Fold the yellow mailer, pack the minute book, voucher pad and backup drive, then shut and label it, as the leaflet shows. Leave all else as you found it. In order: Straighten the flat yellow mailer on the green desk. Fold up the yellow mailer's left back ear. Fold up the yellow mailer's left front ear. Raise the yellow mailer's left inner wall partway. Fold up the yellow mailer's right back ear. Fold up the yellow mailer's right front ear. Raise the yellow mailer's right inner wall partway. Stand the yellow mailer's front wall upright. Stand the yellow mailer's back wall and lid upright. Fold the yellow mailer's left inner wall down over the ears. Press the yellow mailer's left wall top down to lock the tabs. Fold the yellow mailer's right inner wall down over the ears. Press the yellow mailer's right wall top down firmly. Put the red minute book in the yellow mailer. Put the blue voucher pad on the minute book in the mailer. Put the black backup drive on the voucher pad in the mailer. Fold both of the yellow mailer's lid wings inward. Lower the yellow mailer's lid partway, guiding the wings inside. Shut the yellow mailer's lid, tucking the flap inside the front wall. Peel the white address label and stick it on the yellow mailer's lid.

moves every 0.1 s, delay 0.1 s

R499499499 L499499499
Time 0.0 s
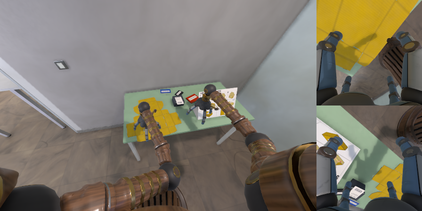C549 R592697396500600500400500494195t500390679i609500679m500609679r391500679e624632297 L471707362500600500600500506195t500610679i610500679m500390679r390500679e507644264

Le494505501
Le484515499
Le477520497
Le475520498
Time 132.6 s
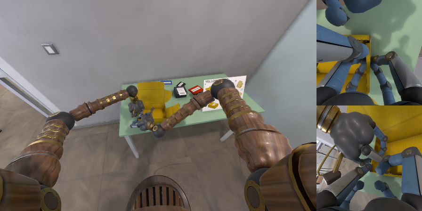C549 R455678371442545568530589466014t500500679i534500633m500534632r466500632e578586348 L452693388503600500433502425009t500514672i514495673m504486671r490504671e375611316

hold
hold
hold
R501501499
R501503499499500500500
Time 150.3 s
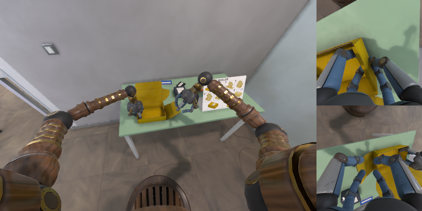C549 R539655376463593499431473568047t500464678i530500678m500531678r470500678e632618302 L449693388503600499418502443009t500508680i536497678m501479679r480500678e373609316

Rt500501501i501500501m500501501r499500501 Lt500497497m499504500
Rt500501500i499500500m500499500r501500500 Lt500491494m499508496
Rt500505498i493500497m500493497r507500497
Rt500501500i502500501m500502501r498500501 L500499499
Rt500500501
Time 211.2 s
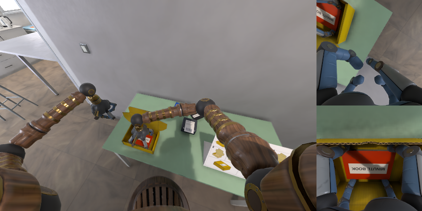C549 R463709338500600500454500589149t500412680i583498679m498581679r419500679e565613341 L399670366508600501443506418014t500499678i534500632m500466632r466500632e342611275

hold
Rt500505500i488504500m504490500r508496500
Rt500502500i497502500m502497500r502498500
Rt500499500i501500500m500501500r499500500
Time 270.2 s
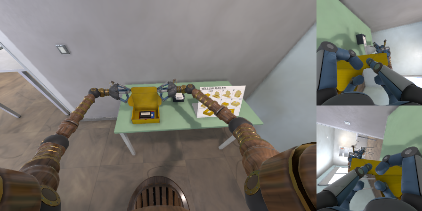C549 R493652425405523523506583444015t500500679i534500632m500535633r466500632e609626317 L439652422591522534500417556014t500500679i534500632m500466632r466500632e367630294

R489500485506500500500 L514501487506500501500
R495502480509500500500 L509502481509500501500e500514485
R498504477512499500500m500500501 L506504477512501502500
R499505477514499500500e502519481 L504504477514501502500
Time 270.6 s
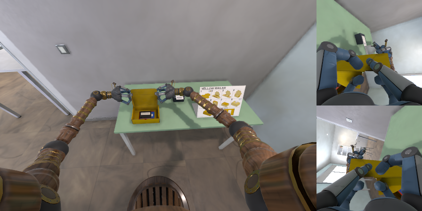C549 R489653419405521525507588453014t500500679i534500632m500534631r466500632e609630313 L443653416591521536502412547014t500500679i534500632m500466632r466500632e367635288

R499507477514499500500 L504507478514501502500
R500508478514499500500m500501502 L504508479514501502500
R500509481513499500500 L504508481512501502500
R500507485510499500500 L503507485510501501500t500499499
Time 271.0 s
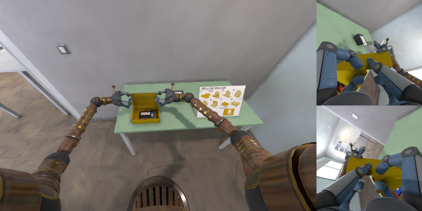C549 R489656410405516527509596473014t500500679i534500632m500534632r466500632e611638303 L444656407591517539506404527014t500500679i534500632m500466632r466500632e369644277

R499504490506499500500 L502505490506501500500
Rm499501501 L502502495502501500500t500500499
R499500498 Lt500499499m500499501
L501499499
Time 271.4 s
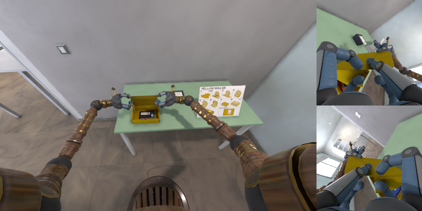C549 R489657407405515528510598481014t500500679i534500632m500534632r466500632e610643298 L445657404591515539507402520015t500501679i534500632m500466632r466500632e371648272

Lt500499499
hold
hold
R500501496502500501500 L501500497502500500500t500498499
R500503492505500500500 L502502493505500500500
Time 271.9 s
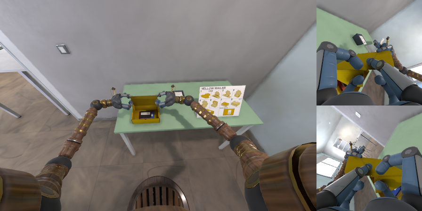C549 R488657407405515527510598481015t500500679i534500632m500534632r466500632e610643298 L445657404591515539508402520015t500501678i534500632m500466632r466500632e371648272

R501506487508501500500 L502506487508501501500t500497499
R501510481512501500500 L503510482512501502500
R500514478515500500500 L503514480515501502500t500498499m499500501e515517482
R500515479517499499500 L504516479516501502500
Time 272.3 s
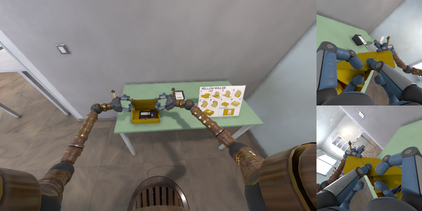C549 R489661401405511530510599495015t500500679i534500632m500535632r466500632e609649291 L445661399591511540510401505014t500499678i534500632m500466632r466500632e374653267

R500517481517499499500e483521474 L504518481517501503500
R500519482517499499500e481521475 L504520482517501503500
R499520484517500499500m500500501e478520476 L503521484516501503500
R499521485516500499500t500500499 L503521486516501503500t500499500
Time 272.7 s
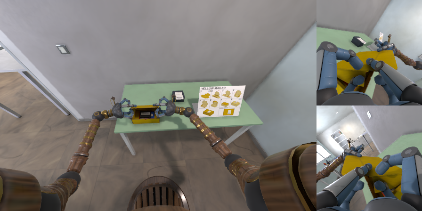C549 R489668393405505532513597521015t500500679i534500632m500535632r466500632e602659278 L446668391591505541515403480014t500500678i534500632m499466632r466500632e383661258

R499517488513499500500 L503517488514501502500m501500500
R499513492509499500500 L502513491510501501500
R500507496506500500500t500501500 L502508495505500501500
R500503498m500499500 Lt500499499
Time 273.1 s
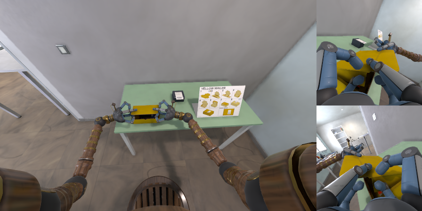C549 R488675389405501532514592538015t500499678i534500632m500534633r466500632e594666270 L447675387591500542517409463014t500500679i534500632m500466632r466500632e391666254

L501500499t500499499
L501499500500501500500
hold
Rm500500499 Lm500499501
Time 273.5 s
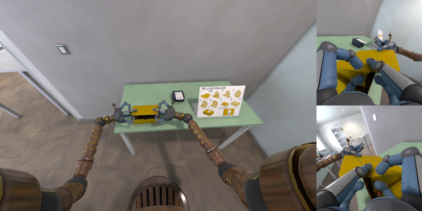C549 R488675389405500532514591539015t500500679i534500632m500534632r466500632e592666269 L447675387591501541518409463015t500500679i534500632m500466632r466500632e391666254

hold
R501497500498499500500 L500497500499500499500
R502493502495499500500 L498494502496500499500
R505488507492500501500 L495489506492500498500
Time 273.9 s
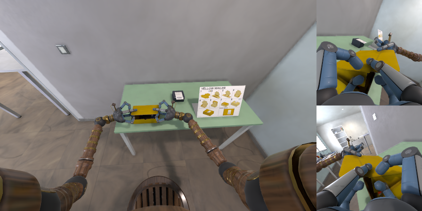C549 R489675389405501531513592537015t500500679i534500632m500534632r466500632e593666270 L447675387591501542517408464015t500500679i534500632m500465632r466500632e391666254

R509483511488501501500 L491484510488500498500
R516481512487500500500m501500501e525482519 L483481510487500498500e473483514
R523481511490500500500e527481518 L477480509490500499500e471481513
R526481509496499498500e524482515 L474483506496501502500
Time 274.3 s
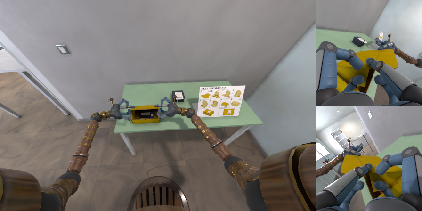C549 R494668394405506531513597521014t500500679i534500632m500534632r466500632e601661276 L441668391591506541515403481015t500500678i534500632m500465633r466500632e383661258

R525483507502497496500 L475487502502502504500t500500501m500501499
R518486505507495494500m499500500 L481494499507503505500
R509488505510492493500 L489502497512505505500
R503490504512491492500 L495506496514507506500t500501500
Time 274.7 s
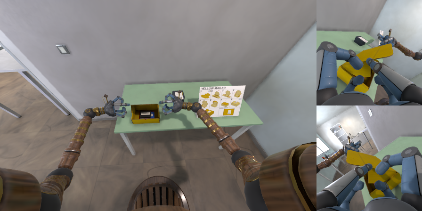C549 R503662397404512526519595526014t500500679i534500632m500534632r466500632e610653281 L432664393592510538520405475014t500500679i534500632m500466632r466500632e375655261

R501491504514490492500 L498508497515507506500t500502501
R501491504514490492500 L498508496515507506500t500500499
R500491503513490492500 L498508495515507506500t500499499
R500490503513490491500e505478526 L498508496515507507500t500499499
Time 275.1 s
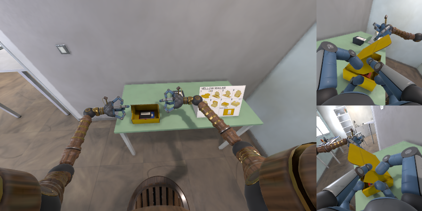C549 R503658399403520515524585547014t500500679i534500632m500534632r466500632e613646291 L430668391595510530524415452014t500500679i534500632m500466632r466500632e375654265

R501490503513490491500e505477526 L498508496515507507500
R501490504514490492500e503479525 L498508496515507506500
R500491504514490492500 L498508496515507506500
R500491504513490492500 L498508496514507507500
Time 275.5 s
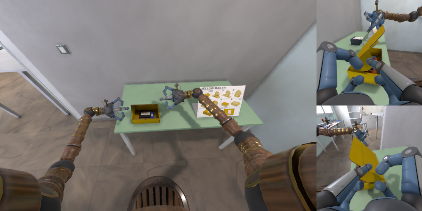C549 R503655401405530505526570567014t500500679i534500632m500534632r466500632e615637301 L429672389597513522525431432014t500500679i534500632m500466632r466500632e374652269

R500490503513490491500 L498507495514507507500e495490513
R500490502513491491500 L498507495515508506500
R500490503513491492500 L498508496515507506500
R500491503513490492500 L499508496515507507500
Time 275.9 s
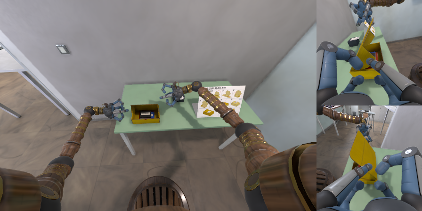C549 R503652402409542499523551583014t500500679i534500632m500534632r466500632e616629309 L428676387597518515522451416014t500500679i534500632m500466632r466500632e373649273

R500491503513490491500 L498507496515507507500
R500491503514490491500 L497507495515507507500
R500490503514490492500e499477518 L498507495515507506500
R501490503513490492500 L498508495514507506500
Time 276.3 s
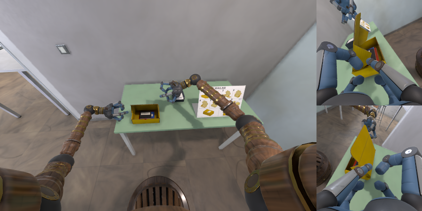C549 R503648404416554495514530594014t500500679i534500632m500534632r466500632e616620316 L427680386596525510517474405014t500500679i534500632m500466632r466500632e373648275

R500490502513490491500 L499508496514507507500
R499490502513491491500 L498508496515507507500e496493506
R500491502513491492500 L498507495515507506500
R500492502511492493500 L498505496512506505500
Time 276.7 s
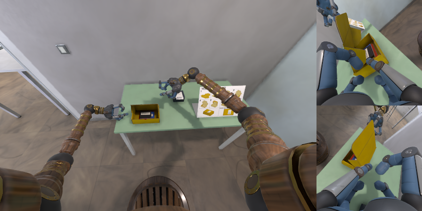C549 R503645405425566495502510599014t500500679i534500632m500534632r466500632e616611322 L426684384595532506507497400014t500500679i534500632m500466632r466500632e372647276

R500494501508494495500 L500504497508504504500
R501496500504497497500 L500502498505502503500
R501498499501499499500
hold
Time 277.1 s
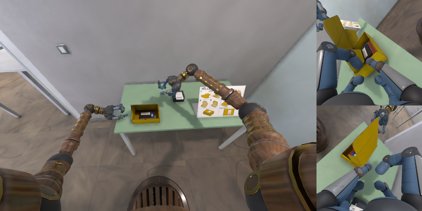C549 R504643406430571496495500600014t500500679i534500632m500534632r466500632e616606325 L426686383593536505502509400014t500500679i534500632m500466632r466500632e372646276

hold
R499500499 L501499499
R492501496501500499500 L503499499
R483501493501500497500 L506500499
R470502489500500494500e484488516 L510501499
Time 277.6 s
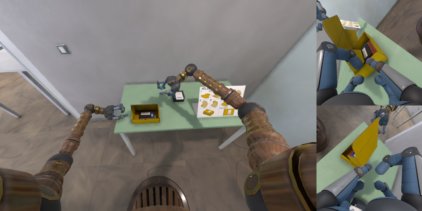C549 R501644405430572496495500600014t500500679i534500632m500534632r466500632e615606326 L426686383593536505502509400014t500500679i534500632m500466632r466500632e372647276

R458504485500500491500e478483521 L512502500
R452505483501500490500e472483523 L513503500
R451504483501500490500e467483524 L514503500
R452504483501500491500e463483524 L515503499
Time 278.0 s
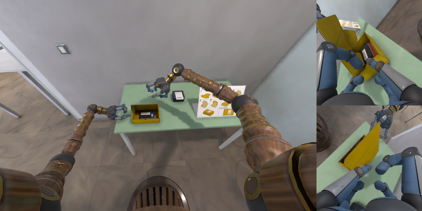C549 R483646400440580497495500600014t500500679i534500632m500534632r466500632e607600333 L432688384593536505502509400014t500500679i534500632m500466632r466500632e374648276

R453505482501500491500e460485522 L514503499
R460504484501500492500e462485519 L512504500
R470504486501500493500 L510506500
R484504489501500495500 L507508499
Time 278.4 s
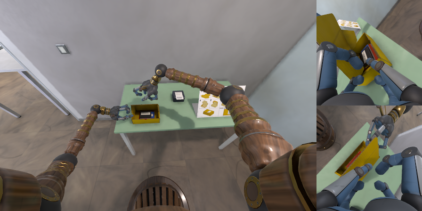C549 R465649393452587497495500600014t500500679i534500632m500534632r466500632e591592343 L437690384593536505502509400014t500500679i534500632m500466632r466500632e376649277

R494504491500500497500 L504509499
R500502494500500498500 L502507499
R501501496 L501505499
hold
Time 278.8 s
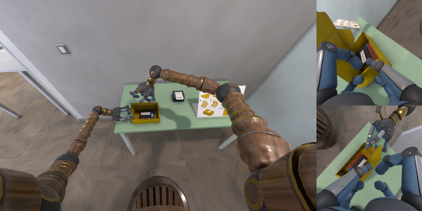C549 R461650390456590498495500600014t500501678i534500632m500534632r466500632e586590345 L438693384593536505502509400013t500499678i534500632m500466632r466500632e378650277

Rt500499500 Lt500502501
hold
Rt500498501
Lt500503502
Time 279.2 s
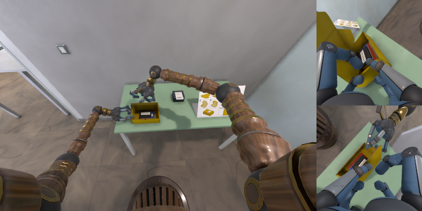C549 R461651390456590498495500600015t500500679i534500632m500534632r466500632e586590346 L438693384593535505502509400013t500499678i534500632m500466632r466500632e378650278

R501500498
R501503495500500498500
R501506491500500495500
R500510485501500492500 Lt500503501
R500514481501500491500
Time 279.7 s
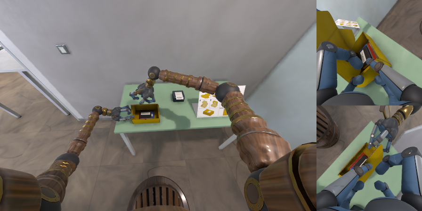C549 R462653388461592498495500600015t500500679i534500632m500534632r466500632e585590346 L438693384593536505502509400014t500499679i534500632m500466632r466500632e377650278

R500517479501500491500
R500517480500500492500e487496504
R500518483500500494500e489498503
R501518486500500496500 Lt500503502
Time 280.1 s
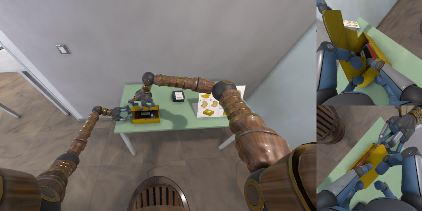C549 R462660380472596499495500600014t500500678i534500632m500534632r466500632e581588348 L438693384593535505502509400014t500500678i534500632m500466632r466500632e378650278

R501519490500500497500 Lt500503502
R501522494 Lt500503502
R502525499t500494504
R501525504t500493504
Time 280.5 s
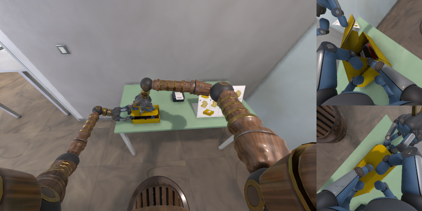C549 R462668376476597499495500600011t500504676i534500632m500534632r466500632e578590348 L438693385593536505502509400014t500500679i534500632m500466632r466500632e378650278

R501522508502500500500e497509498
R501520510506501501500e498506499
R501516511511502501500t500496502
R501513511514502501500
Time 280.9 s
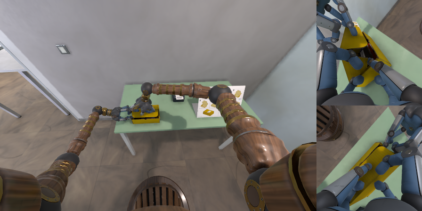C549 R462677380475597505496494600016t500498680i534500632m500534632r466500632e577594347 L438693385593536505502509400014t500500679i534500632m500466632r466500632e378650278

R501508510512502501500 Lt500503501
R501505507509501501500t500501500
Rt500502499
Rt500504498
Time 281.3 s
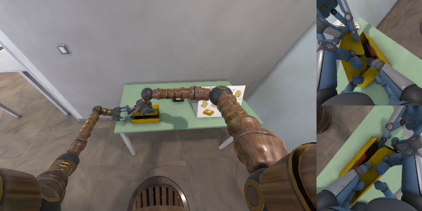C549 R461680383475595519497479598020t500495682i534500632m500534632r466500632e579595346 L438693385593536505502509400014t500500678i534500632m500466632r466500632e378650278

R501500502501501500500
Rt500504498
R501500502501500500500t500503498
R501499502500500500500t500503498
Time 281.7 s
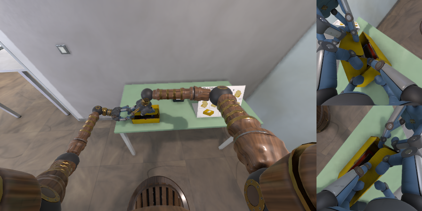C549 R461680383475595520498478598018t500497681i534500632m500534632r466500632e579595346 L438693385593536505502509400014t500500678i534500632m500466632r466500632e378650278

R501498499496499500500t500504497
R502497497492499500500t500505497 L500502497t500504502
R502497498493499500500e496496502 L498499492
R501498499496500500500 L495496487
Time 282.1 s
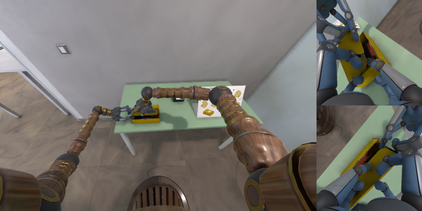C549 R461679382475596513497486599017t500498680i534500632m500535632r466500632e579595346 L438693384593536505502509400014t500499678i534500632m500466632r466500632e378650278

R501498499 L493495483
Rt500505498m501500500 L494498483e496503488
L497502487t500502502
Rt500506497 L500505492
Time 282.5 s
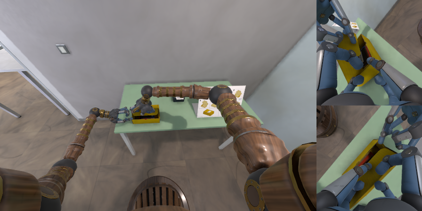C549 R462679381475596511496488599016t500499679i534500632m500535632r466500632e578594346 L436692378593536506502509400016t500502679i534500632m500466632r466500632e377652271

L501505496t500501501
hold
R501500500500500500500t500505497m499499500 Lt500505503
Lt500507503
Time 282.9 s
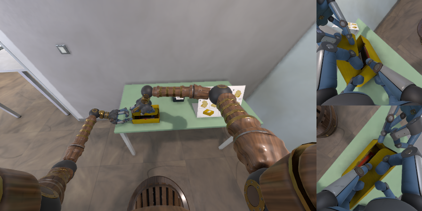C549 R461679382475596511496488599016t500500679i534500632m501535632r466500632e578594347 L435692377593535505502509400013t500498678i534500632m500466632r466500632e376653270

R501501500t500505497 Lt500506503
R502505498501500500500
R502510496502500500500m499499501
R502514495 Lt500506503
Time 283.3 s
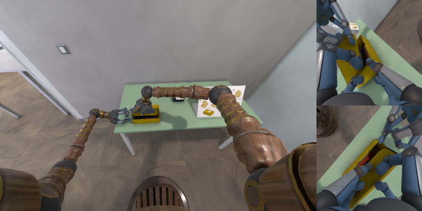C549 R461680381475596511496487599015t500500679i534500632m501534631r466500632e578594347 L435692377594535505502509400013t500499679i534500632m500466632r466500632e376653270

R502516494502501501500
R502516495m499500502
R502514495m499501503
R501512495500500499500 Lt500507502
